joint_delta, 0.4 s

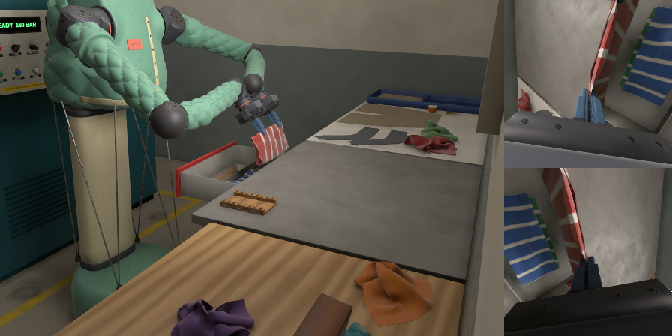R joints 62 13 -91 116 24 -99 4, 608 179 911, 62 4 -79, 78 5 62, 3. L joints 36 72 -63 136 25 -66 -16, 600 326 913, 62 -2 -78, -78 -5 -62, 3. Torso joints 755. Base. Camera 1506 -1450 1393, -48 82 -32, 86 51 2

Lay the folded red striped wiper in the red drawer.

R486519480498484524505499 L481470487483468495510502 B500500500
